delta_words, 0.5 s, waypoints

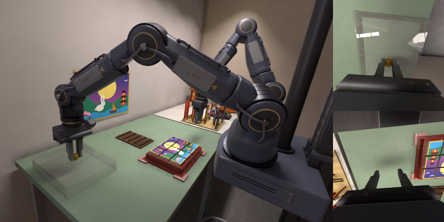R 210 286 873, 0 100 0, -52 0 -85, 53. L -298 343 517, 0 100 0, -53 0 -85, 19. Base. Camera 404, 3 27 96, 100 -10 0

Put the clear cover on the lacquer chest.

R right 0 tipaway 0 open 1 L right 14 up 35 away 6 cw 4 close 9
